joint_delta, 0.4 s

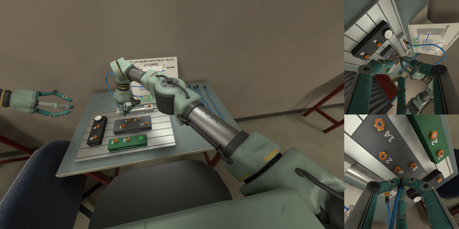R joints 88 -21 -92 23 -106 99 83, 574 171 123, -10 23 -97, -32 91 25, 7, tips 0 -13 146, 10 5 146, -11 5 146. L joints 96 71 -97 80 -64 75 -28, 546 381 230, 33 -69 -65, 92 8 38, 44, tips 0 30 147, 26 -15 147, -26 -15 147. Torso joints 334. Base. Head -10 48. Camera 104 -9 587, 66 -12 -75, -17 -98 0

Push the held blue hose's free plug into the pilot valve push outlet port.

R500498499494500500497493t499517490i487490492m517487488 Lt500500500i500500500m501500500 B500500500
